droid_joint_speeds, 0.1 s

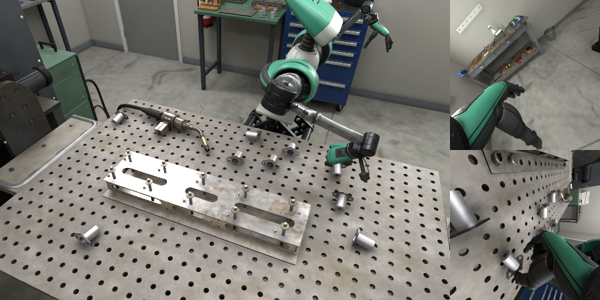R joints 20 111 -27 106 -46 96 -21, 310 -400 79, 15 60 -79, -95 -12 -27, 29, tips 15 16 124, 15 75 125, 6 44 74, -10 40 66, -22 39 59. L joints 5 61 54 120 75 -108 6, 367 469 226, 0 0 -100, -100 0 0, 96, tips 15 12 123, 21 -106 124, 4 -106 125, -13 -107 122, -28 -104 102. Torso joints 212. Base. Camera 254 -1409 916, -30 71 -64, 92 39 0

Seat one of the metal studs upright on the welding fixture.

[-0.31, -0.24, 0.29, -0.09, -0.19, 0.11, 0.20, 0.69, 0.001, -0.044, -0.003, -0.002, 0.056, -0.003, 0.000, 0.000, 0.013, 0.000, 0.000, 0.000, -0.011, -0.002, 0.007, 0.00, 0.00, 0.00, 0.00, 0.00, 0.00, 0.00, 0.00, 0.000, 0.000, 0.000, 0.000, 0.000, 0.000, 0.000, 0.000, 0.000, 0.000, 0.000, 0.000, 0.000, 0.000, 0.000, 0.000, 0.000, 0.000, 0.00]
